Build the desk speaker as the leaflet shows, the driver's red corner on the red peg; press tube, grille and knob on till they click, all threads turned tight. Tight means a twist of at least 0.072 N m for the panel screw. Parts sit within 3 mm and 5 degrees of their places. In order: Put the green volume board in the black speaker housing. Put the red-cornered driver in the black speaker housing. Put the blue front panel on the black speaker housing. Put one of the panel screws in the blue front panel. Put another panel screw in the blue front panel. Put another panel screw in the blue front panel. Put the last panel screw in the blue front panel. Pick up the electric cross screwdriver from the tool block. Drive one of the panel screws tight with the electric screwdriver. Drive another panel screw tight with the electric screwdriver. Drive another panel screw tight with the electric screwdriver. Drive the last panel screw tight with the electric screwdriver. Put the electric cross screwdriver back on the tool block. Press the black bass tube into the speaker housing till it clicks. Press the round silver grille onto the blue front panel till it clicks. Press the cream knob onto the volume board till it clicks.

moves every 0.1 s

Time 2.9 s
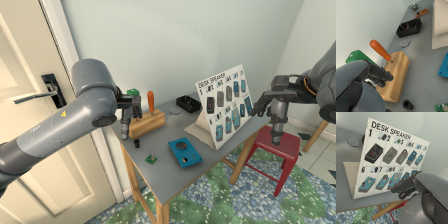C533 R565560327500600500515500599096t517487622i529606624m506607625r482607621e622559254 L469574348500600501485501401096t517513622i529394623m506393625r482393621e394576293 E508533

hold
R500499500 L500499500
R500496500e500496500 L500496500e500496500
R500492500e500492500 L500492500e500492500
R500488500e500487500 L500487500e500487500
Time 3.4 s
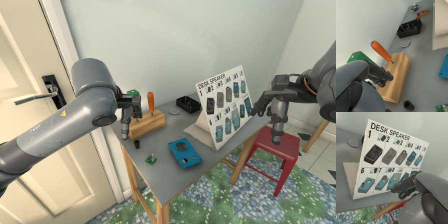C533 R565559327500600500515500599096t517487622i529606624m506607625r482607621e622559254 L469574348500600501485501401096t517513622i529394623m506393625r482393621e394576293 E508533

R500484499e500484500 L500484499e500484500
R500480499e500481500 L500480499e500481500
R500477500e500479501 L500477500e500479501
R500475500e499478502 L500475500e501478502
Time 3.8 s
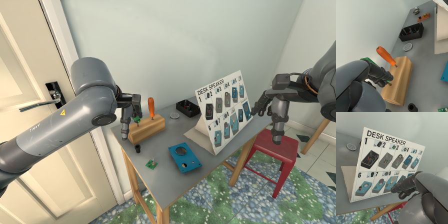C533 R565558327500600500515500599096t517487622i529606624m506607625r482607621e622559255 L469573348500600501485501401096t517513622i529394623m506393625r482393621e394576294 E508533

R500476500e499478502 L500476500e501478501
R500477500e500478500 L500477500e500478500
R500479500e500478499 L500479500e500479499
R500478500e500478500 L500479500e500478500
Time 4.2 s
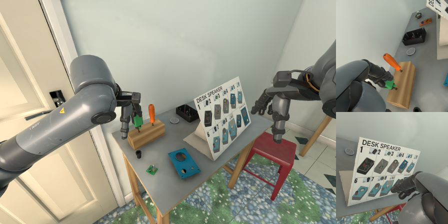C533 R565558327500600500515500599096t517487622i529606624m506607625r482607621e622559255 L469573348500600501485501401096t517513622i529394623m506393625r482393621e395576294 E508533

R499480500e500479500 L500480500e500479500
R500480500e500480500 L500479500e500479500
R500478500e500479500 L500478500e500479500
R500478500e500479500 L500479500e500479500
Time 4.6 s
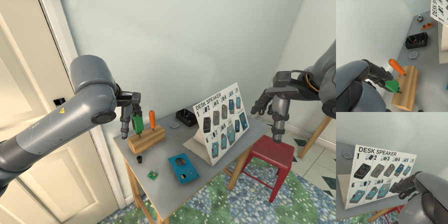C533 R565558327500600500515500599096t517487622i529606624m506607625r482607621e622559255 L469573348500600501485501401096t517513622i529394623m506393625r482393621e395575294 E508533

R500480499e500480499 L500480500e500480499
R500480500e500479499 L500479500e500479500
R500477500e500478500 L500477500e500478500
R500478500e500478500 L500478500e499478499
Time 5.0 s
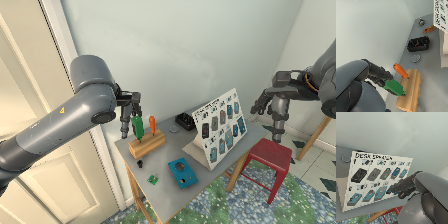C533 R565558327500600500515500599096t517487622i529606624m506607625r482607621e622559255 L469573348500600501485501401096t517513622i529394623m506393625r482393621e395576294 E508533

R500478500e500477500 L500478500e499478499
R500478500e500477500 L500478499e500478500
R500477500e500478500 L500477499e500478500
R500477500e500478500 L500477500e500477500
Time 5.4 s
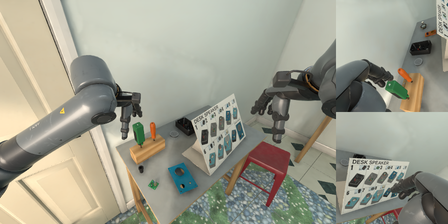C533 R565558327500600500515500599096t517487622i529606624m506607625r482607621e622559255 L469573348500600501485501401096t517513622i529394623m506393625r482393621e395576294 E508533

R500478499e500478500 L500478500e500477500
R500478499e500478500 L500479500e500479500
R500479500e500479500 L500478500e500479500
R500478500e500478500 L500477500e500478500
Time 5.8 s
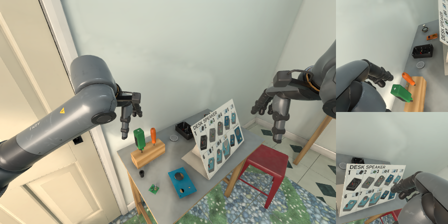C533 R565558327500600500515500599096t517487622i529606624m506607625r482607621e622559255 L469573348500600501485501401096t517513622i529394623m506393625r482393621e395575294 E508533

R500478500e500477500 L500478500e500478500
R500478500e500478500 L500479500e500479500
R500479500e500479500 L500480500e500479500
R500480500e500480500 L500480500e500480500
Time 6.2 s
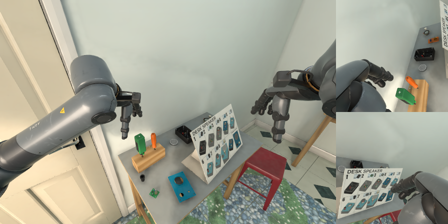C533 R565558327500600500515500599096t517487622i529606624m506607625r482607621e622558255 L469573348500600501485501401096t517513622i529394623m506393625r482393621e395575294 E508533

R500480500e500480500 L500479500e500480500
R500480500e500480500 L500480500e500480499
R500482499e501480498 L500482500e499480498
R499486499e501483497 L500486499e498483497
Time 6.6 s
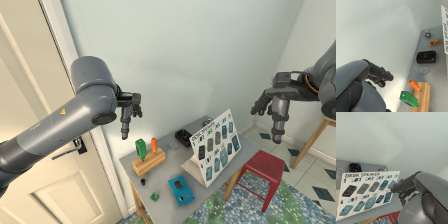C533 R565559327500600500515500599096t517487622i529606624m506607625r482607621e622559255 L469574348500600501485501401096t517513622i529394623m506393625r482393621e394576294 E508533

R500491500e501488499 L499490499e499488498
R500494500e500494500 L500495500e499494499
L500498500
hold
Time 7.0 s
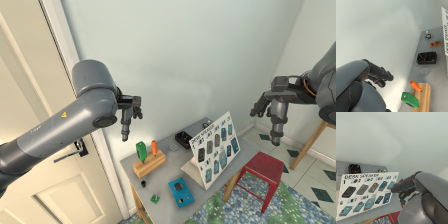C533 R565560327500600500515500599096t517487622i529606624m506607625r482607621e622560254 L469575348500600501485501401096t517513622i529394623m506393625r482393621e394576293 E508533

hold
hold
E495506
E476526
E450554
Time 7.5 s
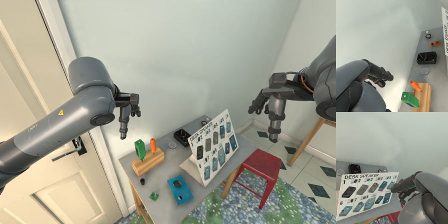C534 R562559329500600500512500599096t517487622i529606624m506607625r482607621e622559258 L466574348500600501487501401096t517513622i529394623m506393625r482393621e392576291 E507535

E430576
R500500500 E429578
E448557
hold
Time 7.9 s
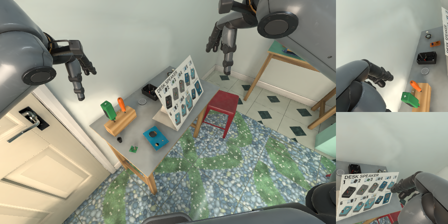C552 R533553346500600500485500599096t517487622i529606624m506607625r482607621e609553293 L435568338500600501515501401096t517513622i529394623m506393625r482393621e380570263 E491552

hold
hold
hold
hold
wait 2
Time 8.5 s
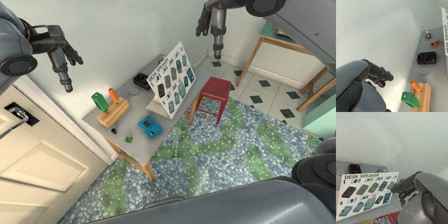C554 R528552348500600500481500598096t517487622i529606624m506607625r482607621e607552298 L431567336500600501519501402096t517513622i529394623m506393625r482393621e378569259 E489554

B501500495
B502500486
B504500473
R502500501 L502500502 B506500460
